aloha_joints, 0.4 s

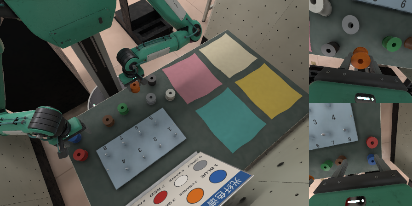R joints 20 39 -30 126 50 -115 49, 432 -248 955, 1 0 -100, 0 -100 0, 85. L joints 36 32 -77 131 43 -103 87, 313 84 887, 0 0 -100, 1 -100 0, 51. Torso joints 745. Base. Camera 739 -59 1610, -36 22 -91, 56 83 -2
[0.624, 0.563, -1.338, 2.282, 0.752, -1.801, 1.525, 0.46, 0.355, 0.686, -0.516, 2.204, 0.865, -2.013, 0.859, 0.77, 0.745, 0.000, 0.000, 0.000]

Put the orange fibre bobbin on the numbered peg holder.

[0.801, 0.511, -1.296, 2.121, 0.925, -1.775, 1.451, 0.43, 0.355, 0.686, -0.515, 2.206, 0.866, -2.014, 0.860, 0.77, 0.744, 0.000, 0.000, 0.000]
